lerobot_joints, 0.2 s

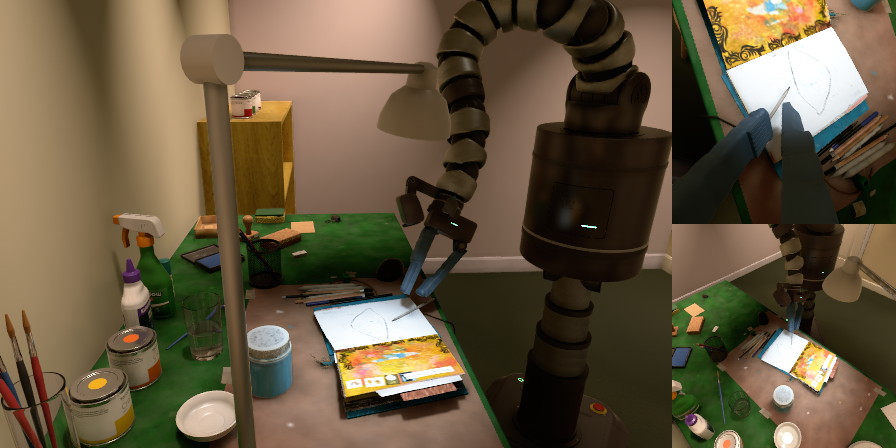R joints 26 20 33 33 -13 -12 65, 509 -238 63, 57 -11 -82, 44 -79 42, 15. Torso joints 287. Camera 1293 143 523, -76 -55 -34, -59 81 0
{"j1.pos": 26.4, "j2.pos": 19.9, "j3.pos": 33.0, "j4.pos": 32.6, "j5.pos": -12.6, "j6.pos": -11.6, "j7.pos": 65.0, "grip.pos": 13, "t1.pos": 286.6}

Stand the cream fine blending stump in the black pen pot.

{"j1.pos": 31.2, "j2.pos": 21.4, "j3.pos": 36.2, "j4.pos": 33.6, "j5.pos": -25.5, "j6.pos": -12.5, "j7.pos": 71.5, "grip.pos": 13, "t1.pos": 287.4}
